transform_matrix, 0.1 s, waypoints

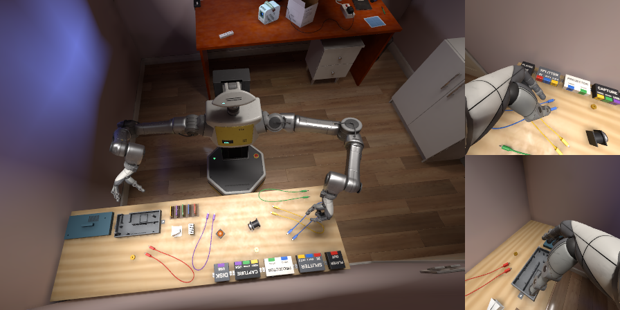R 465 -540 313, 55 15 -82, 25 -97 0, 104, tips 9 -10 133, 25 112 135, 6 113 135, -11 113 131. L 606 353 231, 10 -62 -78, -78 -53 33, 8, tips 16 -34 134, 17 -67 135, 7 -47 81, -10 -43 72. Base. Camera 796 -13 1335, -45 -1 -89, 5 100 -3
right matrix: 0.793 0.255 0.553 0.465 0.207 -0.967 0.148 -0.540 0.572 -0.003 -0.820 0.313; gripper: 0.104; thumb: 0.009 -0.010 0.133; index: 0.025 0.112 0.135; middle: 0.006 0.113 0.135; ring: -0.011 0.113 0.131
left matrix: 0.618 -0.780 0.099 0.606 -0.572 -0.532 -0.624 0.353 0.539 0.329 -0.775 0.231; gripper: 0.008; thumb: 0.016 -0.034 0.134; index: 0.017 -0.067 0.135; middle: 0.007 -0.047 0.081; ring: -0.010 -0.043 0.072
base: 0.000 0.000 0.000

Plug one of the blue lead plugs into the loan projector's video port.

right matrix: 0.794 0.254 0.552 0.465 0.207 -0.967 0.148 -0.540 0.572 -0.003 -0.820 0.290; middle: 0.007 0.113 0.135
left matrix: 0.614 -0.782 0.103 0.606 -0.569 -0.530 -0.629 0.353 0.546 0.328 -0.771 0.209; gripper: 0.007; thumb: 0.016 -0.034 0.135; index: 0.017 -0.067 0.136
